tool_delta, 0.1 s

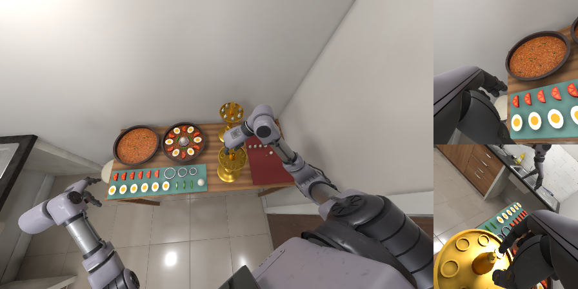R 69 620 262, -2 100 0, -94 -2 -33, 14, tips 15 26 124, 22 67 126, 5 45 62, -12 43 55, -28 41 51. L -538 681 83, 6 100 -4, 47 -6 -88, 96, tips 15 12 123, 26 -105 124, 5 -106 125, -16 -106 122, -40 -102 103. Base. Camera 1744, 0 90 43, 100 0 0

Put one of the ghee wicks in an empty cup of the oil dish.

R494495494500494532509t500493500i501507500m500499507r500497506l500499504 L500501500t500500500 B500500500
